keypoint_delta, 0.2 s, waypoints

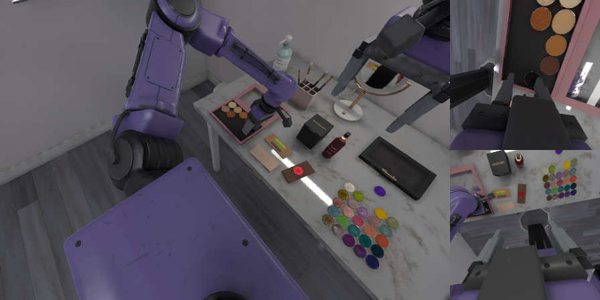R 243 227 219, 0 100 0, 62 0 -78, 94. L 100 570 423, -34 94 -3, 74 29 61, 44. Camera 599, 0 87 49, 100 0 0

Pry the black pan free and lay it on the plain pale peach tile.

R500500500 L489491501522501500525514505
